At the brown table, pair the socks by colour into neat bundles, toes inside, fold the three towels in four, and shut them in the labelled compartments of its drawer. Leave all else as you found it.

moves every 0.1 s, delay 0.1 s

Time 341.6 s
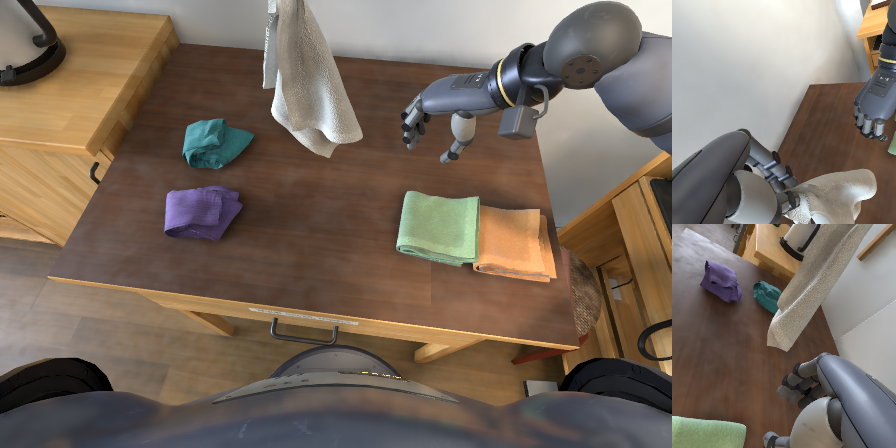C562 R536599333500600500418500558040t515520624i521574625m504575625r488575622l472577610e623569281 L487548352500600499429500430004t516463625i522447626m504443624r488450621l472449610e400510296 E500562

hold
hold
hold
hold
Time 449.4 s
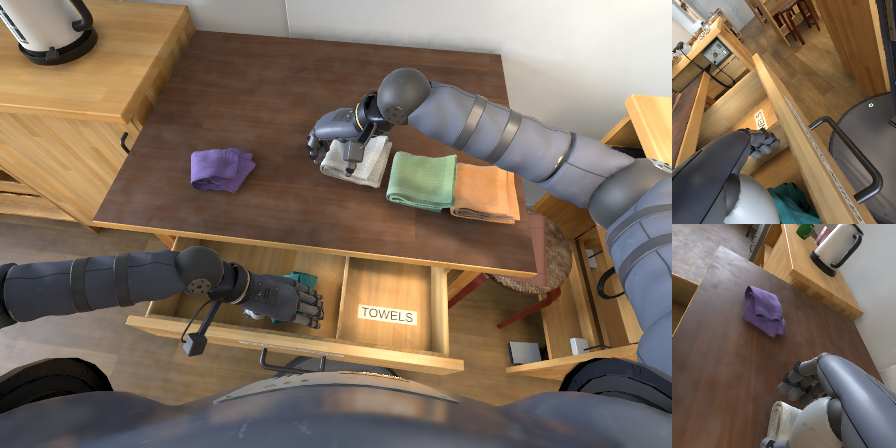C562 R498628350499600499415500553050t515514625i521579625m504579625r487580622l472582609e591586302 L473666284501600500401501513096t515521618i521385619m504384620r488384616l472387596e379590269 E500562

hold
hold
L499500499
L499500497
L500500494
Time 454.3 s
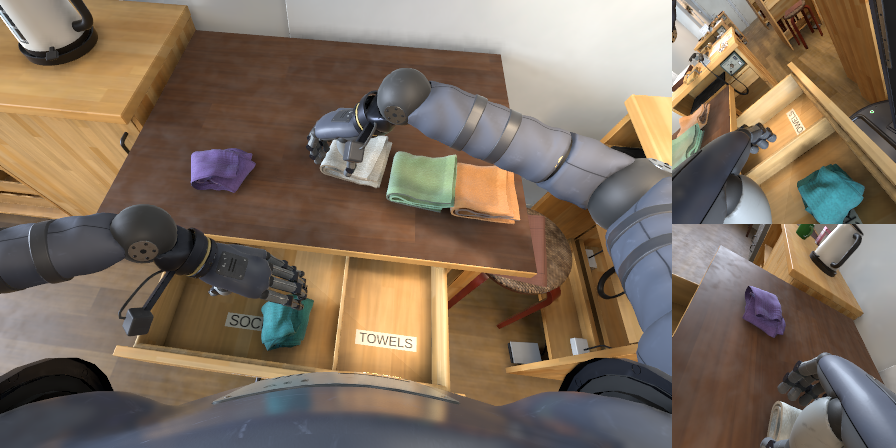C562 R498628350499600499415500553050t515514625i521579625m504579625r487580622l472582609e591586302 L465640289500600500401500513096t515528614i521378613m504377615r488377611l472383592e370576265 E500562

L486481529500501500500
L485483530
L485484531500501500500
L484486531500501500500e501491508
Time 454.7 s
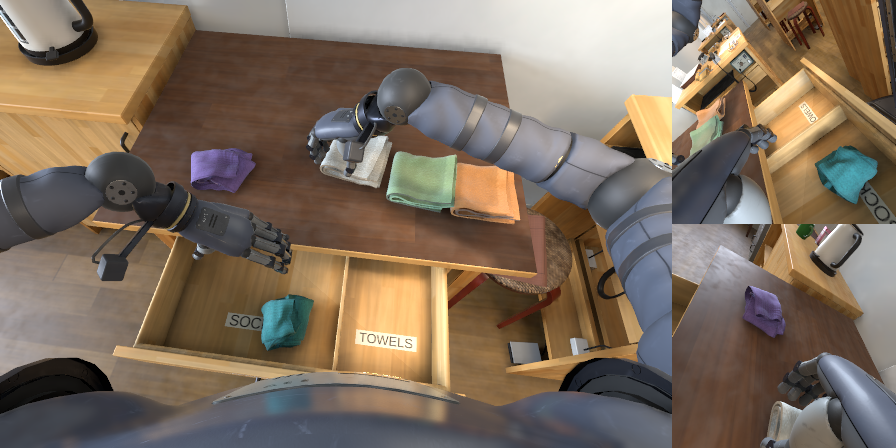C562 R498628350499600499415500553050t515514625i521579625m504579625r487580622l472582609e591586302 L458632302500600500401500514096t515528613i521378614m504377615r488377611l472383592e369571267 E500562

L484488532500502501500
L484490533
L485493533500501500500
L485495534500501500500
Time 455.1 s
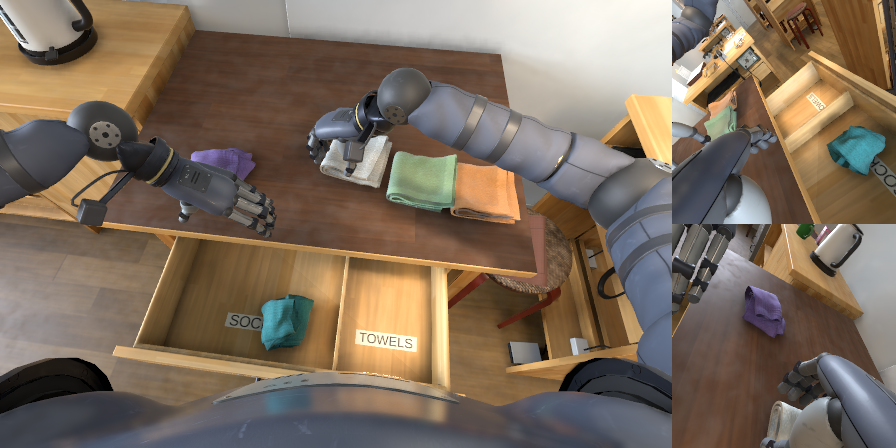C562 R498628350499600499415500553050t515514625i521579625m504579625r487580622l472582609e591586302 L451626316500600500401500516096t515528613i521378614m504377615r488377611l472383592e370568271 E500562

L485498535
L486501535500501500500
L487503535
L487504535501501501500
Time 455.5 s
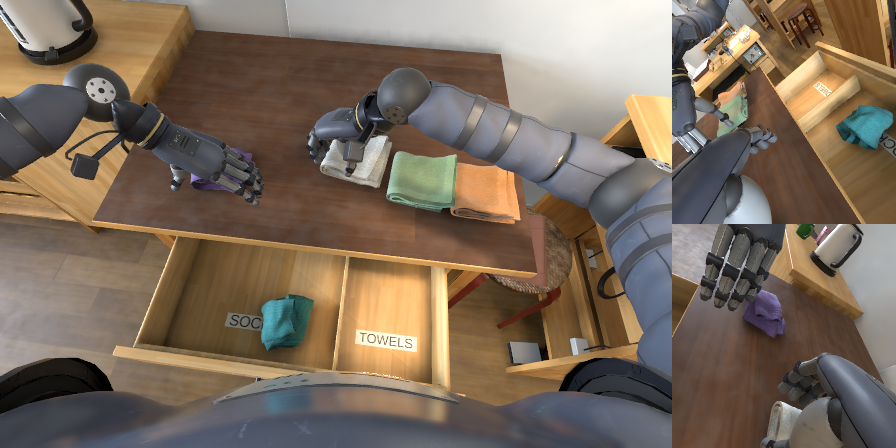C562 R498628350499600499415500553050t515514625i521579625m504579625r487580622l472582609e591586302 L445626332501600499402501518096t515528613i521378614m504377615r488377611l472383592e373570277 E500562

L487506535501501501500
L488508535500501500500e516503521
L489509532500501500500
L491509528501501501500
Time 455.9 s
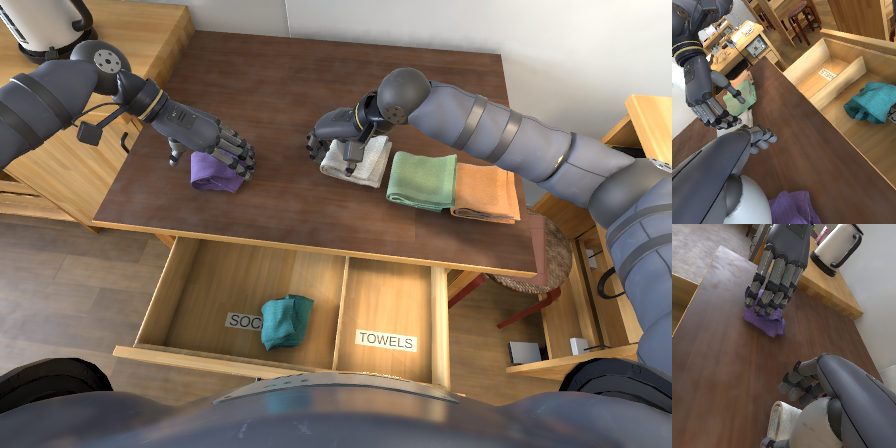C562 R498628350499600499415500553050t515514625i521579625m504579625r487580622l472582609e591586302 L439629348501600499402501520096t515528613i521378614m504377615r488377611l472383592e380572286 E500562

L493508522
L495506515
L497503508
L499501503
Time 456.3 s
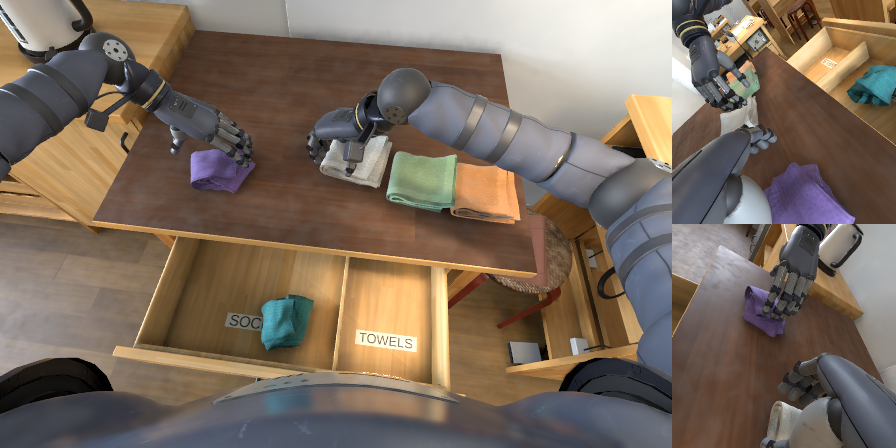C562 R498628350499600499415500553050t515514625i521579625m504579625r487580622l472582609e591586302 L436632356500600500402500520096t515528613i521378614m504377615r488377611l472383592e386574292 E500562

L500500500500501500500
hold
Lt501499500i500502501m500502501r500501501l500500501
L499502500500499500500t501498501i500503501r500503502
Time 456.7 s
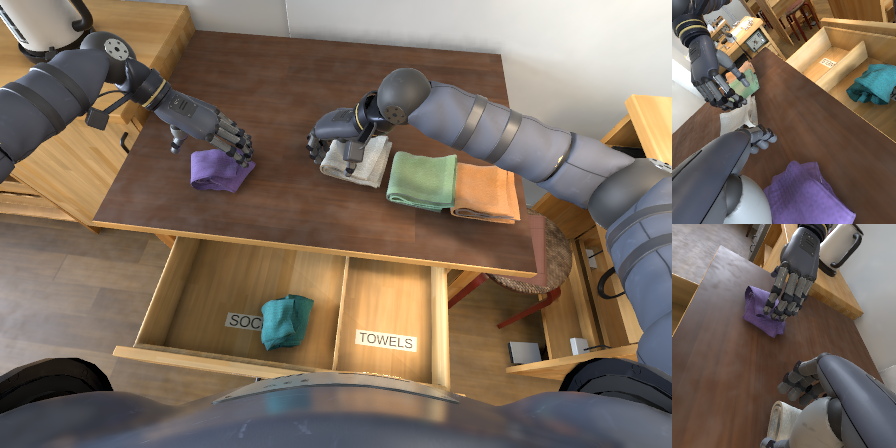C562 R498628350499600499415500553050t515514625i521579625m504579625r487580622l472582609e591586302 L436632357500600500402500521096t514528614i521378614m504378615r488377611l472383592e387574293 E500562

L498505500500498500500t501494503i500505502m500503501
L498508499500497500500t501498501i500501501m500501500
L498511499500497500500t500495502i500502501m500502500
L498513499500498500500t500502499i500497499m500499500
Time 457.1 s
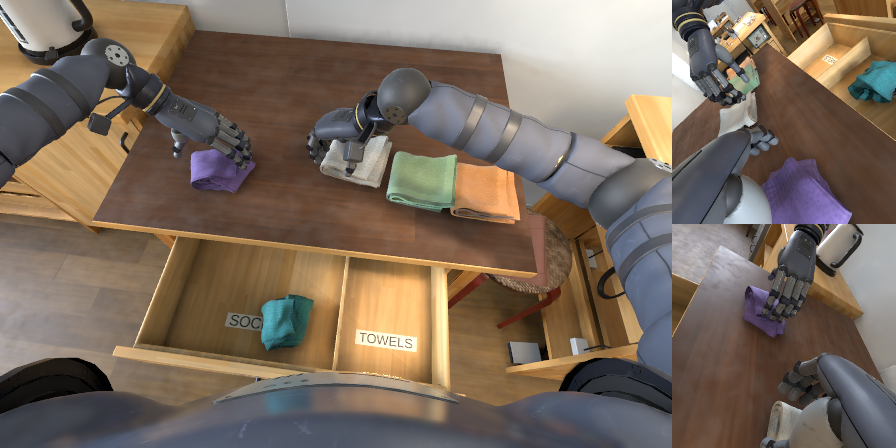C562 R498628350499600499415500553050t515514625i521579625m504579625r487580622l472582609e591586302 L435636357500600500402500517096t515523616i521382616m504381616r488380613l472384593e386575292 E500562

L499514499i500499499m500500501
L500514499t500503499i500499500
L500514500
L500513500
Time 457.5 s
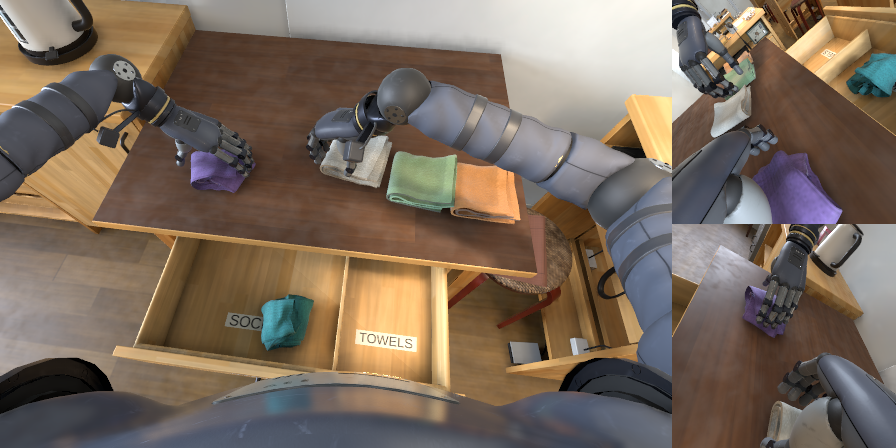C562 R498628350499600499415500553050t515514625i521579625m504579625r487580622l472582609e591586302 L435641356500600500401500517096t515525615i521381616m504380617r488380613l472384593e387577292 E500562

L500512500
L500509500
L500506500
L500503500
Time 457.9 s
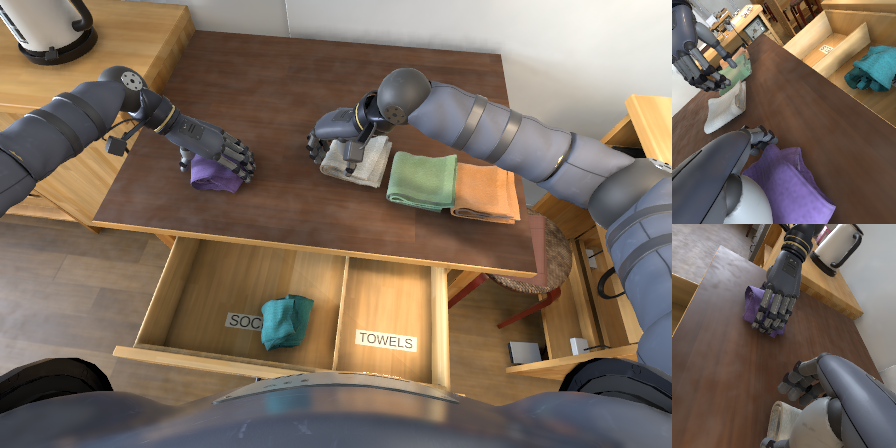C562 R498628350499600499415500553050t515514625i521579625m504579625r487580622l472582609e591586302 L435646356500600500401500517096t515526615i521381616m504380617r488380613l472384593e389580292 E500562

hold
hold
Lt500498501i500503502m500503502r500502502l500501501
Lt500490506i500511507m500511507r500511507l500509507
Lt500489507i500512507m500512507r500512508l500510508
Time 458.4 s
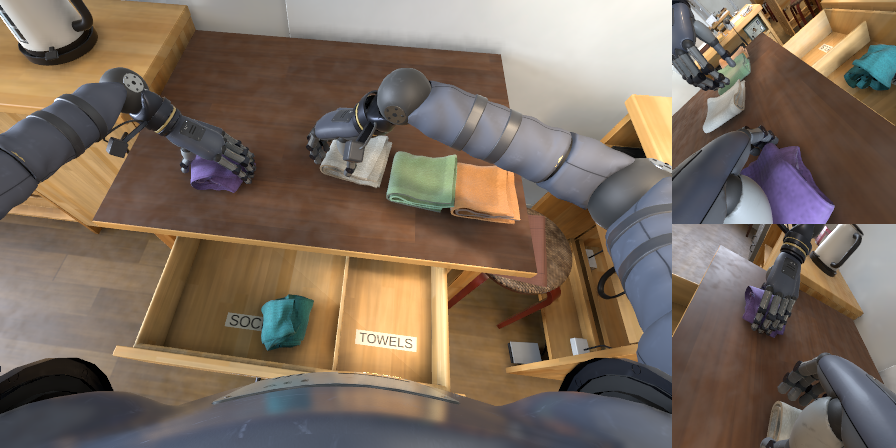C562 R498628350499600499415500553050t515514625i521579625m504579625r487580622l472582609e591586302 L435647356500600500401500517096t515524616i521383617m504382619r488381614l472385594e389580292 E500562

Lt500491505i500513506m500512505r500513506l500510508
Li500512504m500512502r500513502l500510506
Lt500490503i500509502m500511501r500512500l501509505
L500501500t500489502i500510500m500513500r500512500
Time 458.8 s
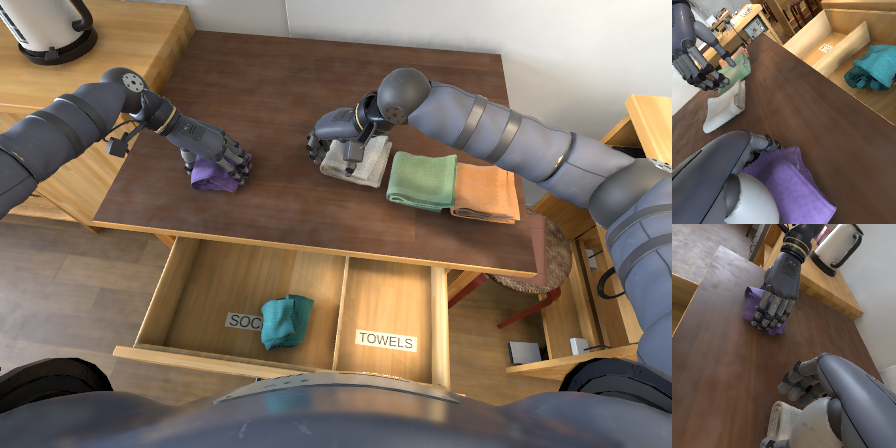C562 R498628350499600499415500553050t515514625i521579625m504579625r487580622l472582609e591586302 L435646356500600500401500517096t515513622i521399625m504398625r488399622l472399604e389580292 E500562

Li500512500m500512500r500513500
Lt500495500i500512500m500512500r500512500l500501501
Lt500489500i500506500m500506500r500505500
Lt500486500i500505500m500505500r500504500l500504502
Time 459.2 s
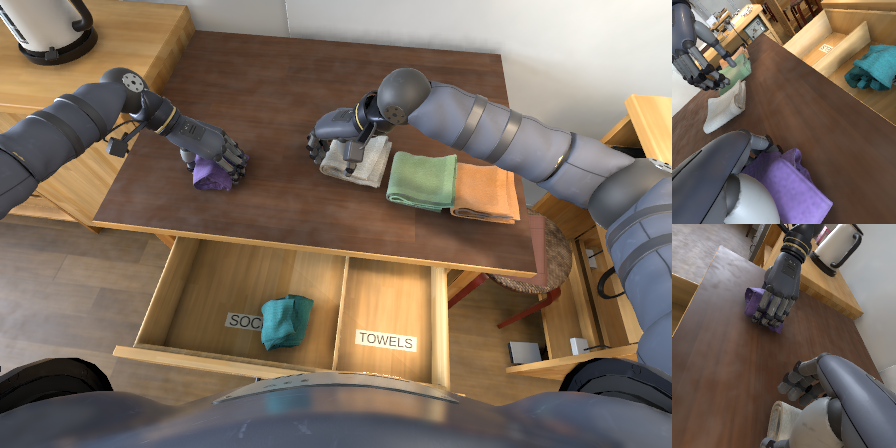C562 R498628350499600499415500553050t515514625i521579625m504579625r487580622l472582609e591586302 L435646357501600500401501517075t515503624i521414625m504411625r488414621l472402606e389580292 E500562

Lm500505500l500509503
Lt501490501i500508500r500507500l500515503
Lt501478499i500515499m500509500r500507500l500514501
Lt502471496i500518498m500510499r500507500l500509500
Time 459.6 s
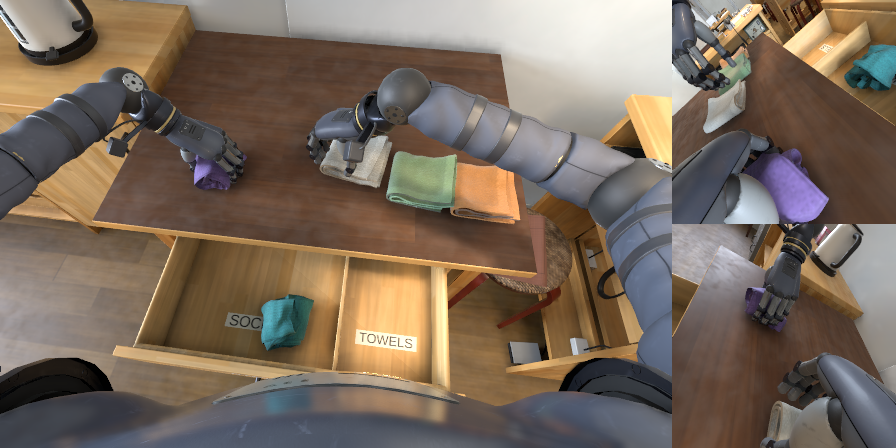C562 R498628350499600499415500553050t515514625i521579625m504579625r487580622l472582609e591586302 L435646357500600500401500517057t515490625i521420625m504417625r488419621l472416609e389580292 E500562

Lt501478496m500509499r500507500l500507500
Lt500491498i500508499m500509499r500511500l500510500
Lt499502501i500504500m500507500r500511500l500511500
Lt499505502r500509500l500508500
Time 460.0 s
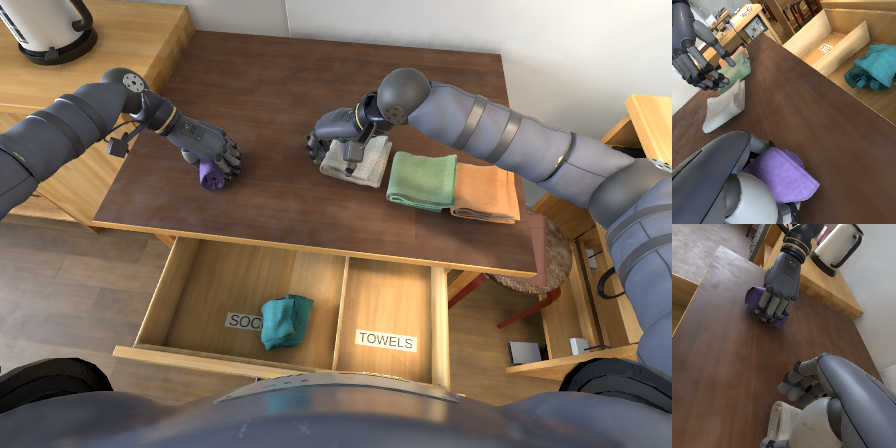C562 R498628350499600499415500553050t515514625i521579625m504579625r487580622l472582609e591586302 L435647357500600500401500517022t516469622i521435624m504430624r488432622l472430609e389580292 E500562

Lt499504501i500502501m500503501r500506500l500506500
Lt500504501r500504500
L499500500r500504500l500503500
R500500500 Lm500501500l500503500
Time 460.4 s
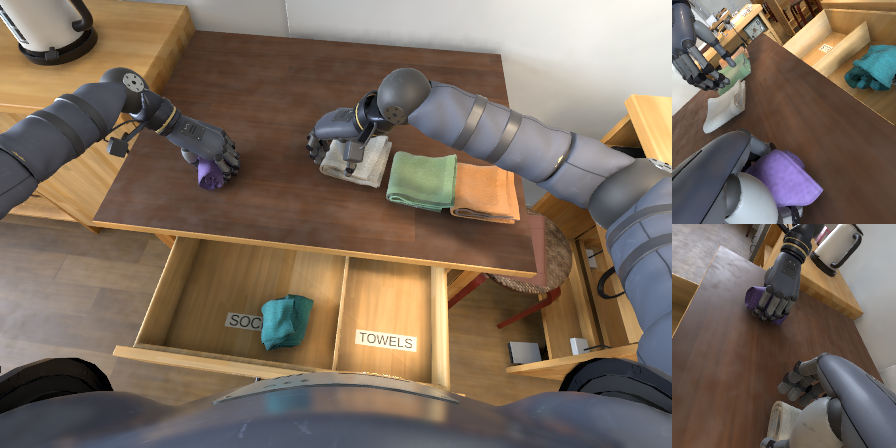C562 R498628350499600499415500553050t515514625i521579625m504579625r487580622l472582609e591586302 L435646357500600500401500517025t516474624i521436625m504433625r488437622l472435609e389580292 E500562

L500500500t499501500m500501500r500503500
Lm500501500e499497500
L500499500
hold
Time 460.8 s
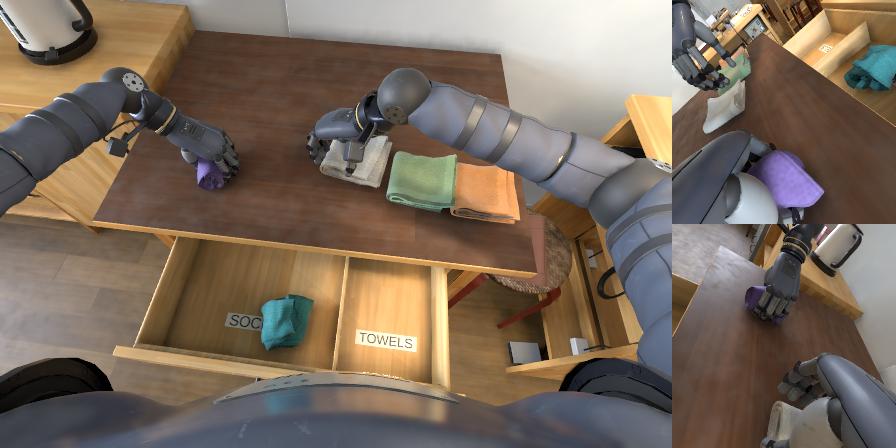C562 R498628350499600499415500553050t515514625i521579625m504579625r487580622l472582609e591586302 L435646356500600500401500517026t516476624i521436625m504434625r488439622l472438609e389580292 E500562

hold
hold
L500499500
Lt499500500
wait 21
L500496500
L500491500t500503501i500495501m500495501r500494500l500494501
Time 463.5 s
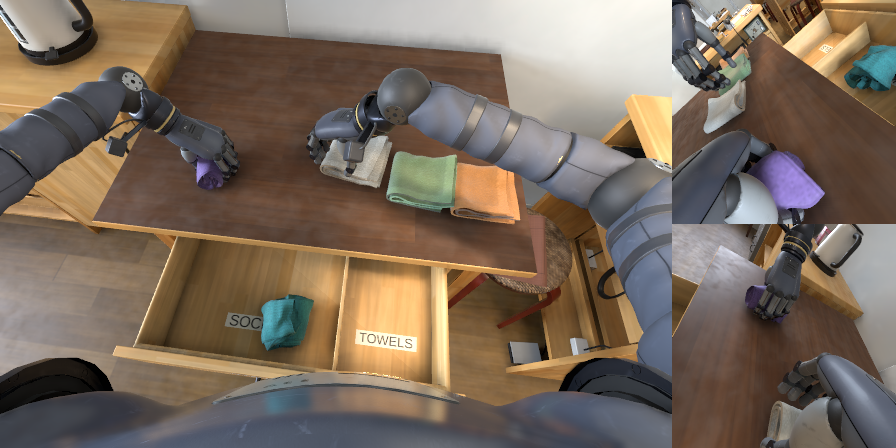C562 R498628350499600499415500553050t515514625i521579625m504579625r487580622l472582609e591586302 L435646356500600500401500517027t515477624i521436625m504434625r488440622l472438609e389579292 E500562

L500487500t500508501i500487501m500488501r500487500l500486501
L500484499t500510500i500484500m500486500r500483500l500486500
L500482498t500508499l501487499
L500482498r500491499l501491499
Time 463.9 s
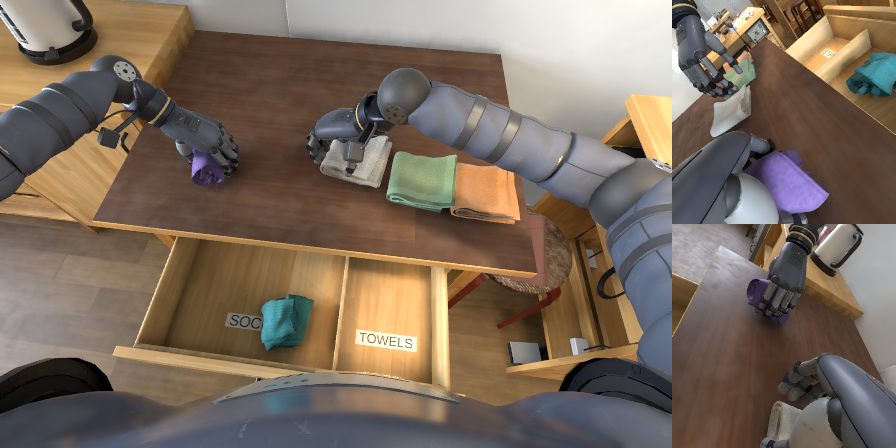C562 R498628350499600499415500553050t515514625i521579625m504579625r487580622l472582609e591586302 L435640356500600500401500517049t515486625i521422626m504421626r488425622l472424610e387577292 E500562

L501484494t500501500
L501487489
L500489486r500499500
L501491485
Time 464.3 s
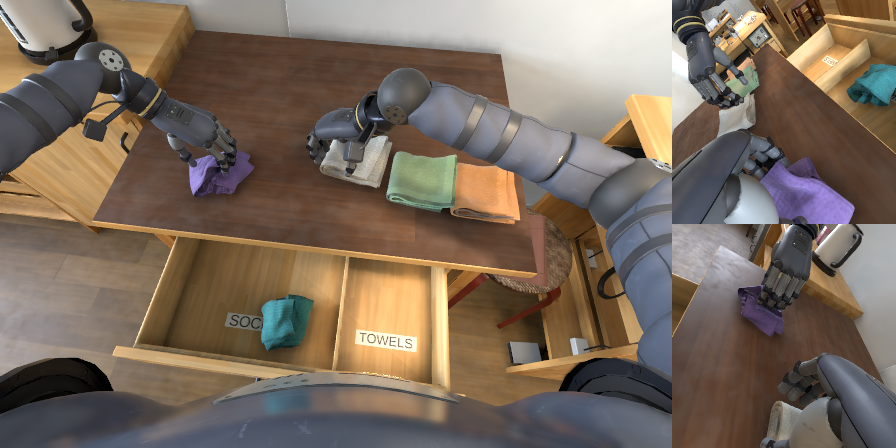C562 R498628350499600499415500553050t515514625i521579625m504579625r487580622l472582609e591586302 L435633353500600500401500517054t515488624i521419625m504419625r488418621l473417609e384575289 E500562

L501493486e490493491
L501495488
L501496491
L500498494
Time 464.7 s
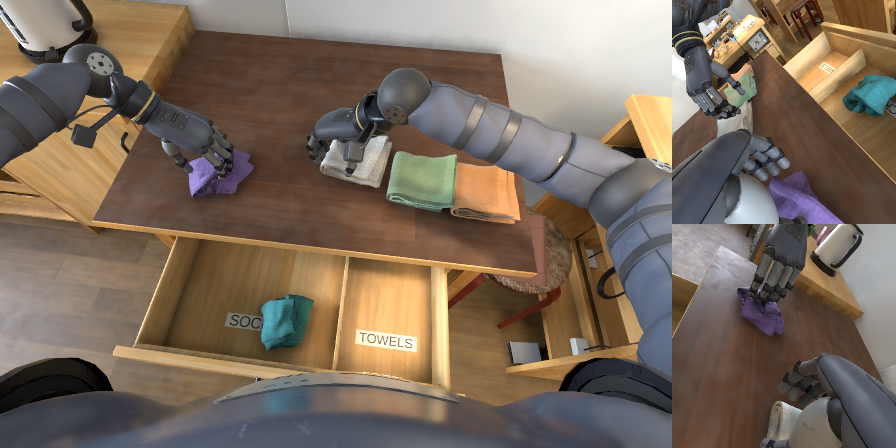C562 R498628350499600499415500553050t515514625i521579625m504579625r487580622l472582609e591586302 L436630347500600500401500517054t515488624i521419625m504419625r488418621l473417609e379572285 E500562

L500499497
hold
hold
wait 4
Lt500508500i500492500m500491500r500492500l500493499
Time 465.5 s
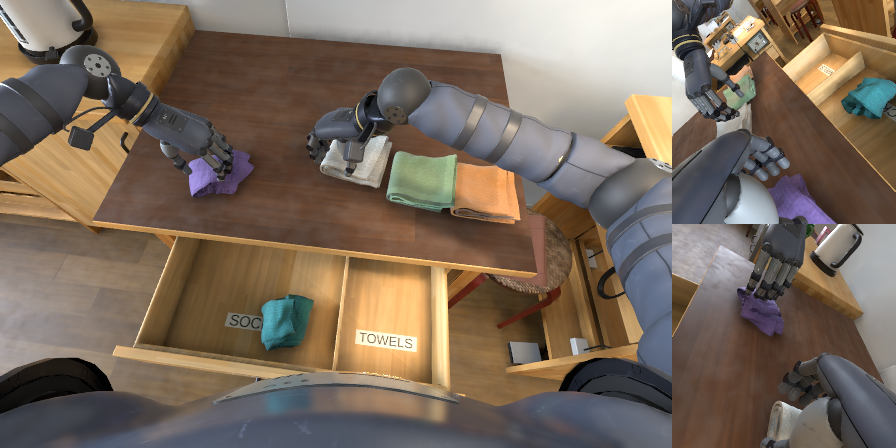C562 R498628350499600499415500553050t515514625i521579625m504579625r487580622l472582609e591586302 L436630346500600500401500517054t515488624i521419625m504419625r488418621l473417609e378572284 E500562

L500500501t500516500i500484500m500483500r500483500l500486497
L500501502500499500500t500520499i500480500m500478500r500479500l499482494
L500501503t500522495i500475494m500475495r500482497l500482491
L500502504t500521492i500483492m500479491r500483494l500483489
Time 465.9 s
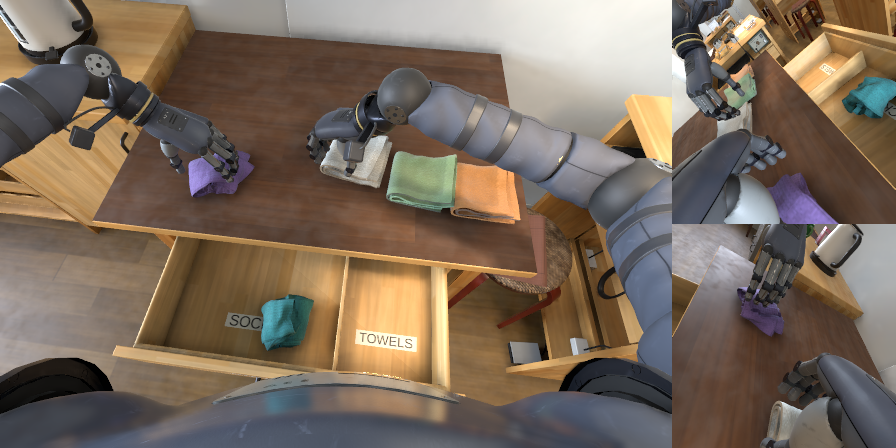C562 R498628350499600499415500553050t515514625i521579625m504579625r487580622l472582609e591586302 L436630347500600500401500516093t515506624i521398625m504398625r487398622l472400604e379572284 E500562

L499502504t502517492i500487493m500486492
L499502504t499510495i500489493m500493496r500489494
L500502505500499500500t499504497i500494496r500493496l499496496
L500502506
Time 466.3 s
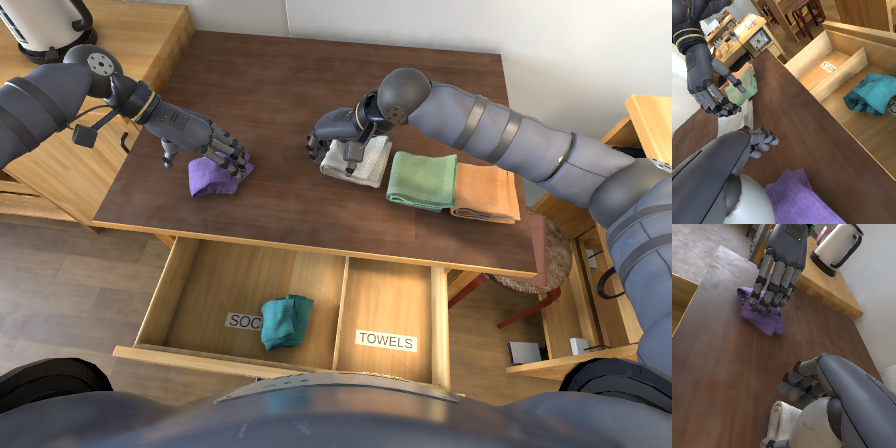C562 R498628350499600499415500553050t515514625i521579625m504579625r487580622l472582609e591586302 L435631349500600500401500516096t515526616i521380616m504380617r487382614l472386595e380572285 E500562

L499502506500499500500t500500499
L499502505
L500502505
L500502505501499500500
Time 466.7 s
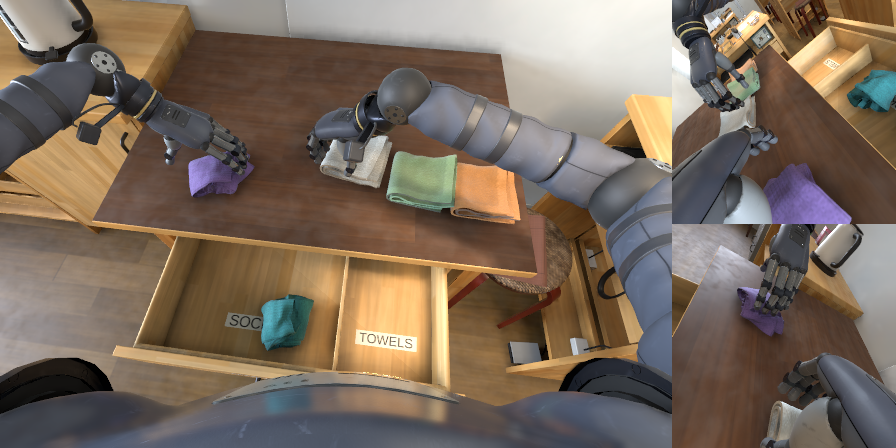C562 R498628350499600499415500553050t515514625i521579625m504579625r487580622l472582609e591586302 L435632351500600500401501514096t515526615i521380616m504380617r487380613l472386595e381573287 E500562

L500502505
L499502504
L499502503
L500501502
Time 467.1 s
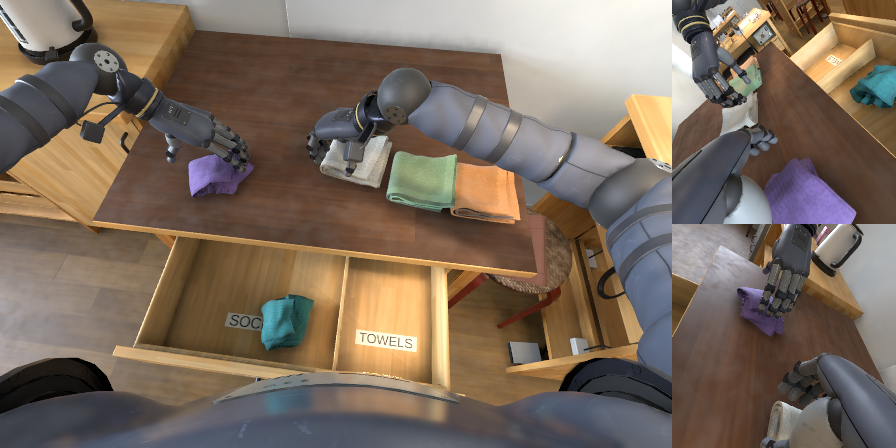C562 R498628350499600499415500553050t515514625i521579625m504579625r487580622l472582609e591586302 L435633353500600500401500513096t515526615i521380616m504380617r487380613l472386595e382574288 E500562

L501501501
L500504500500499501500
L500508500
L500510500
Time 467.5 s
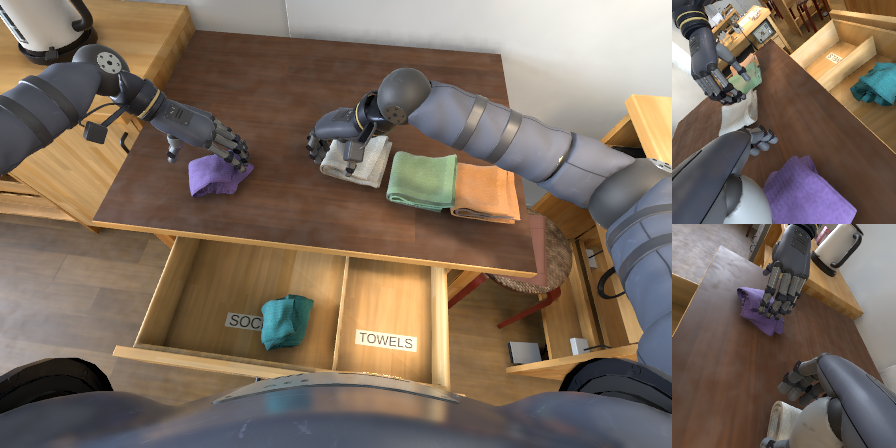C562 R498628350499600499415500553050t515514625i521579625m504579625r487580622l472582609e591586302 L435635354500600500401500513096t515526615i521380616m504380617r487379613l472386595e383574288 E500562

L500512500
L500513500
L500512500
L500512499
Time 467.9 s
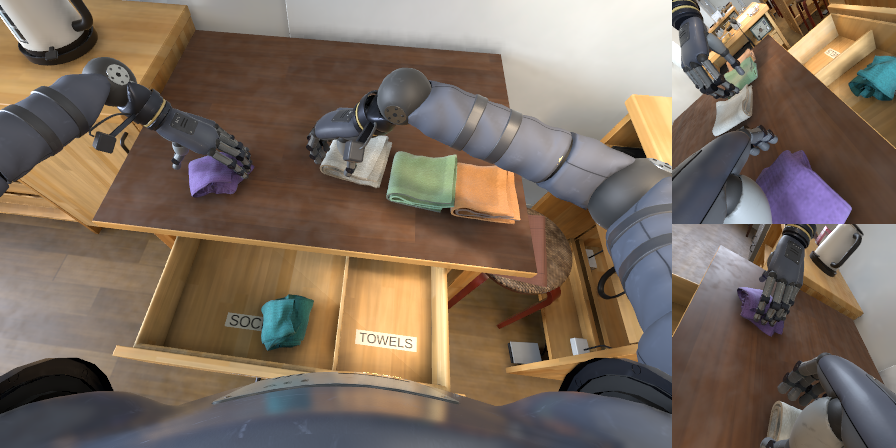C562 R498628350499600499415500553050t515514625i521579625m504579625r487580622l472582609e591586302 L435640354500600500401500513096t515526615i521380616m504380617r487379613l472386595e384576289 E500562

L500512499
L500511500
L500509500
L500506500
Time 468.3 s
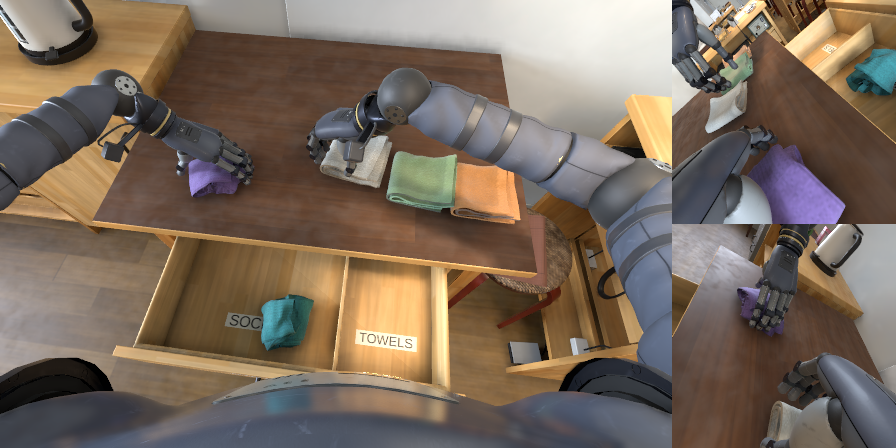C562 R498628350499600499415500553050t515514625i521579625m504579625r487580622l472582609e591586302 L435645354500600500401500513096t515526615i521380616m504380617r487379613l472386595e385579289 E500562

L500504500
hold
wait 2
L500500500t500498501i500505503m500504502r500503502l500503503
Lt500490506i500513508m500512507r500511507l500511508
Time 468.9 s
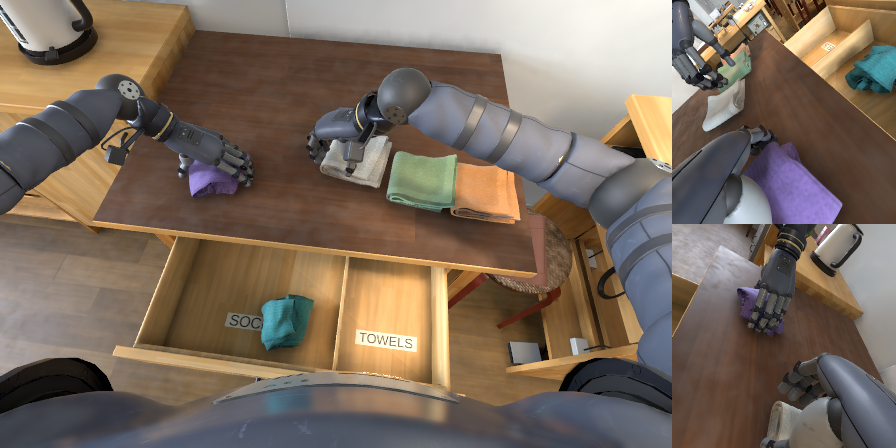C562 R498628350499600499415500553050t515514625i521579625m504579625r487580622l472582609e591586302 L435647354500600500401500513096t515526615i521380616m504380617r487379613l472385595e386580289 E500562

Lt500489507i500513508m500512507r500512507l500511508
Lt500491505i500514506m500511505r500512506l500509506
Lt500495503i500514503m500511502r500511503l500509505
Lt500492503i500510501m500511501r500510501l500508504
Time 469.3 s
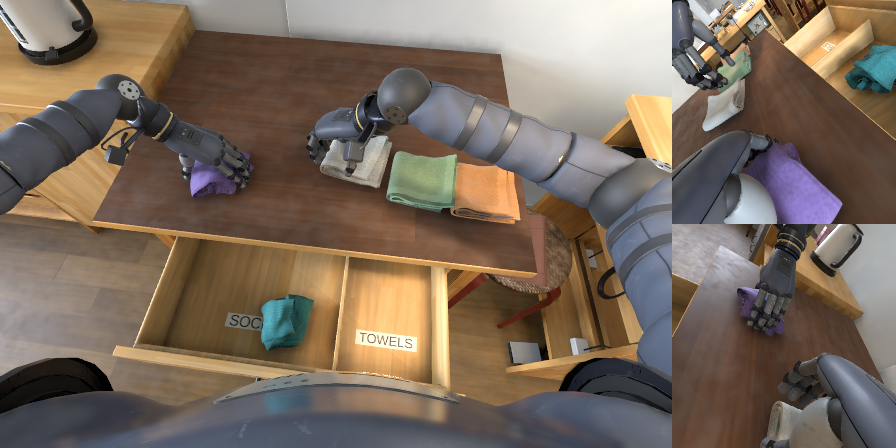C562 R498628350499600499415500553050t515514625i521579625m504579625r487580622l472582609e591586302 L435647354500600500401500513096t515516621i521394624m504392624r487392620l472397603e386580289 E500562

Lt500489503i500511500m500511501r500512500l500509504
Lt500489502i500512500m500513501r500512500l501510503
Lt500490500i500512500m500513500r500512500l501509502
Lt500489500i500505500m500512500r500511500l500507501
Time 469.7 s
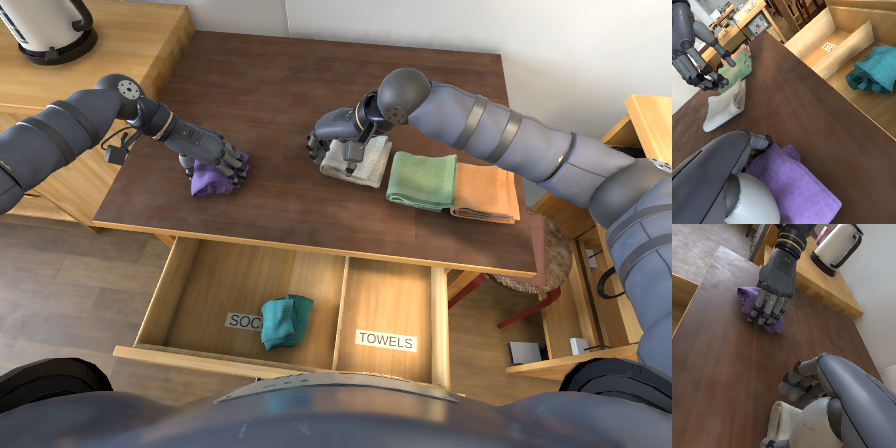C562 R498628350499600499415500553050t515514625i521579625m504579625r487580622l472582609e591586302 L435646354500600500401500513082t515505625i521411625m504404625r487407621l472409608e386580289 E500562

Lt500490500i500504500m500505500r500505500
Lt500490500m500505500r500503500
Lt501491500i500507500r500505500l500504500
Lt501478498i500514499m500508499r500507500l500505500
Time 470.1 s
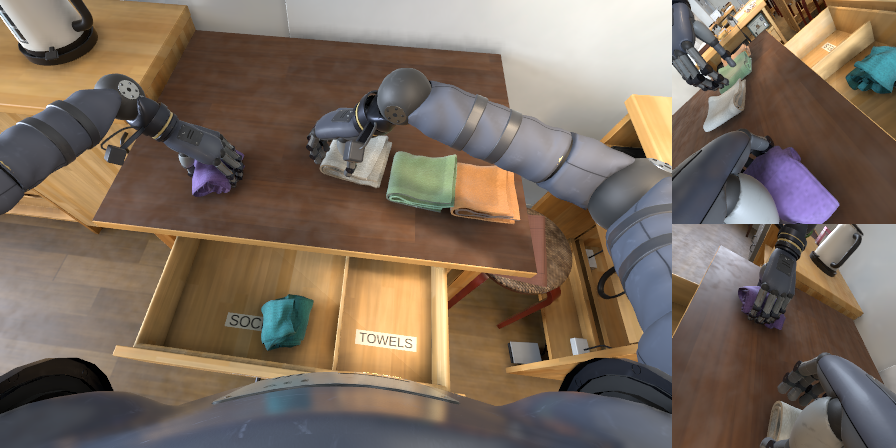C562 R498628350499600499415500553050t515514625i521579625m504579625r487580622l472582609e591586302 L435646354500600500401500513062t515493625i521417625m504415625r487416622l472416609e386580289 E500562

Lt502469494i500520497m500511498r500507500l500506500
Lt501477495m500511499r500508500l500507500
Lt500492498i500509499m500509500r500511500l500511500
L501500500t499504502i500503501m500506501r500511500l500510500
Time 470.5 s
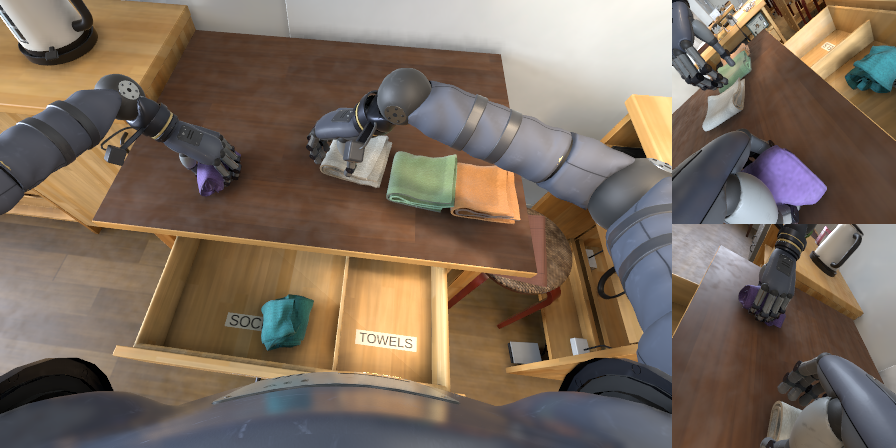C562 R498628350499600499415500553050t515514625i521579625m504579625r487580622l472582609e591586302 L435647354500600500401500513020t516466621i521435623m504427624r487425622l472423609e386580289 E500562

Lt499505502r500509500l500508500
Lt500504502m500503501r500507500l500506500
Lt500503501r500505500l500505500
L499500500m500502500r500504500
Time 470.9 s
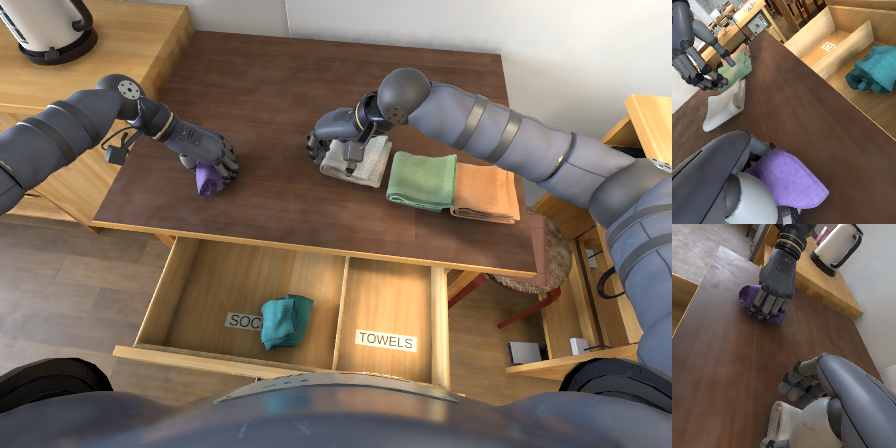C562 R498628350499600499415500553050t515514625i521579625m504579625r487580622l472582609e591586302 L435647354500600500401500513022t516472623i521437624m504433625r487436622l472435609e386580289 E500562

L499500500m500502500r500503500l500503500
Lt499501500i500501501
L500499500t499502500
Lr500502499
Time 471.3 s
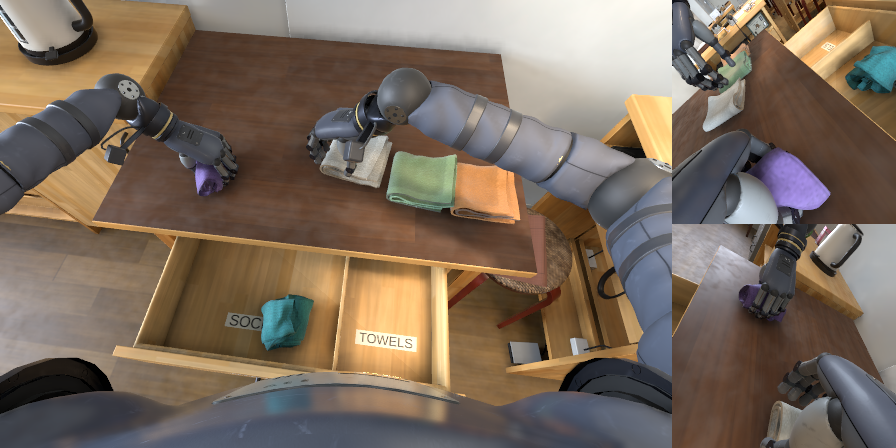C562 R498628350499600499415500553050t515514625i521579625m504579625r487580622l472582609e591586302 L435646354500600500401500513023t516474624i521437625m504435625r487440622l472439610e386580289 E500562

Ll501501500
hold
L500499500
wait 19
L500496500
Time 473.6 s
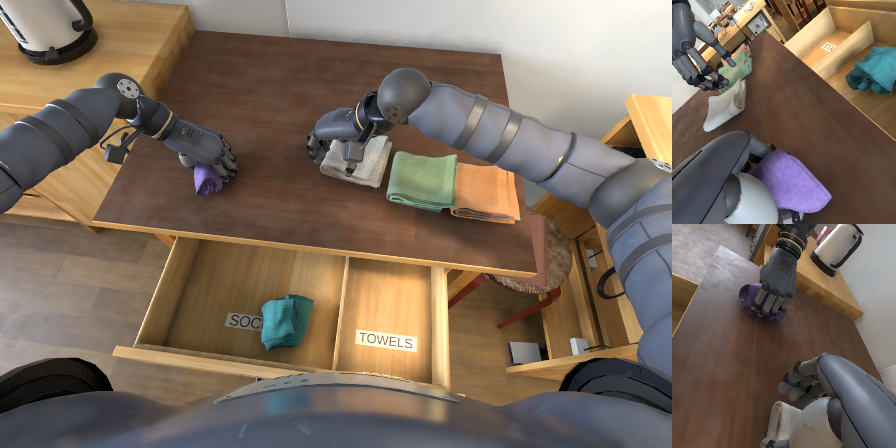C562 R498628350499600499415500553050t515514625i521579625m504579625r487580622l472582609e591586302 L435646354500600500401500513025t515476624i521438625m504435625r487441622l473440610e386579289 E500562

L500491500e498494502
L500486500e497492502
L500484499e496492500
L500483498
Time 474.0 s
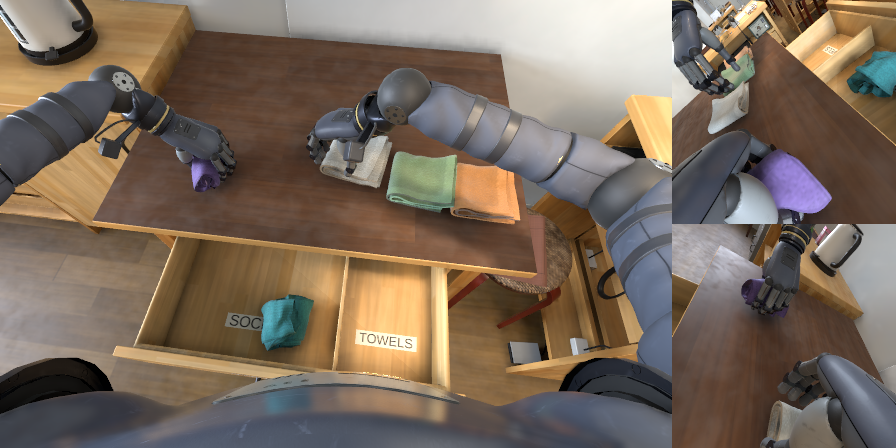C562 R498628350499600499415500553050t515514625i521579625m504579625r487580622l472582609e591586302 L435642354500600500401499513025t515476624i521438625m504435625r487441622l473440610e385577289 E500562

L501483495
L501485491
L501488488
L501492487
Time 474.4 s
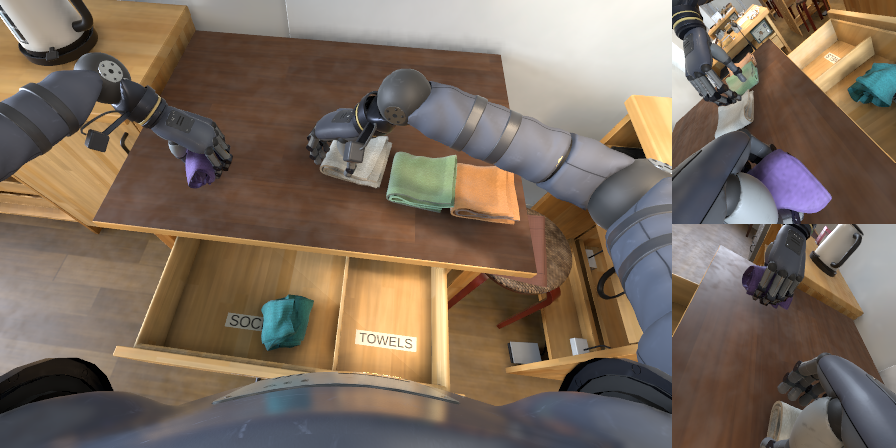C562 R498629350499600499415500553050t515514625i521579625m504579625r487580622l472582609e591586302 L435635351500600501401499513025t515476624i521438625m504435625r487441622l473440610e382574287 E500562

L502494487499500499500
L501496490
L501498494
L500499497
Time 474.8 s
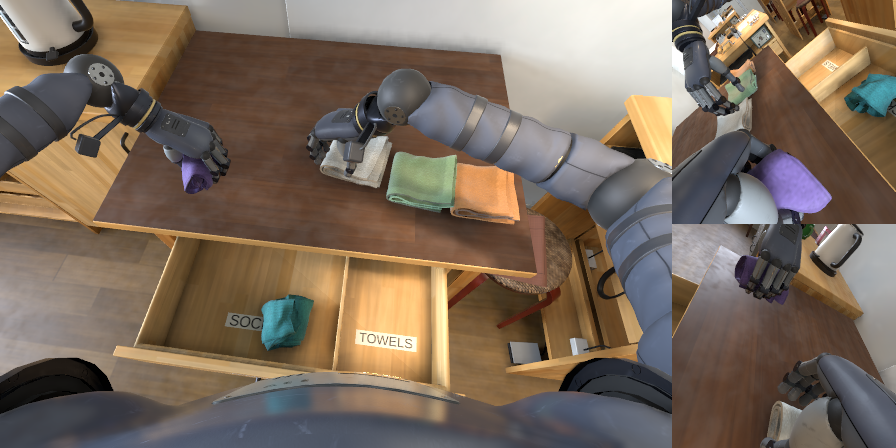C562 R498629350499600499415500553050t515514625i521579625m504579625r487580622l472582609e591586302 L436633346500600500401500513025t515476624i521438625m504435625r487441622l473440610e378573283 E500562

hold
hold
hold
L501500493
L501500485
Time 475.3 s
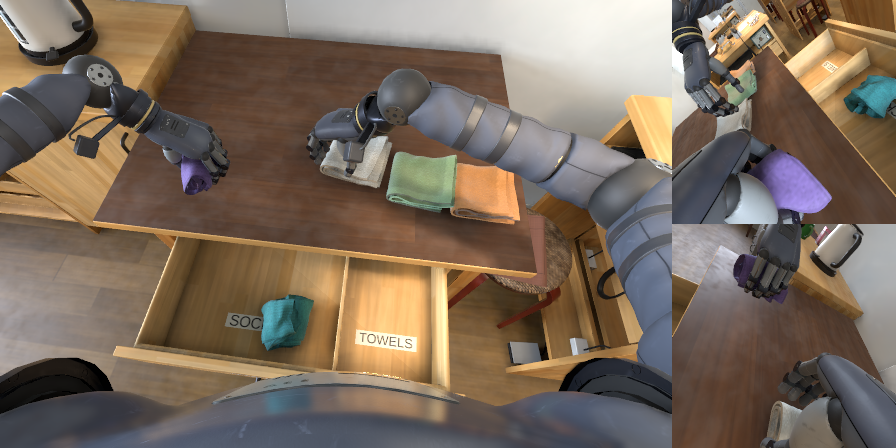C562 R498629350499600499415500553050t515514625i521579625m504579625r487580622l472582609e591586302 L436633345500600500401500513025t515476624i521438625m504435625r487441622l473440610e378573283 E500562

L500500477
L500500471
L501500469
L501500469
